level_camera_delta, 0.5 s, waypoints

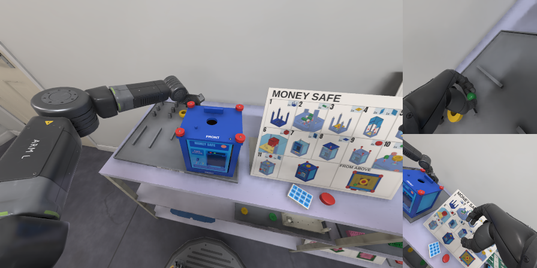R 301 146 110, -2 97 26, -6 -26 96, 40, tips 15 19 124, 24 74 126, 6 74 125, -10 40 66, -21 39 59. L -49 444 554, 0 100 0, -45 0 -89, 15, tips 15 -30 125, 24 -58 126, 6 -63 125, -10 -41 65, -22 -39 59. Base. Head 12 38. Camera 469, -2 73 68, 100 3 0

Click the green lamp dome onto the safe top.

R500500500t500500500i500500500m500500500r500500500l500500500 L500486500500500500485t501490497i499506498m500505498r500500494l501499495 B500500500
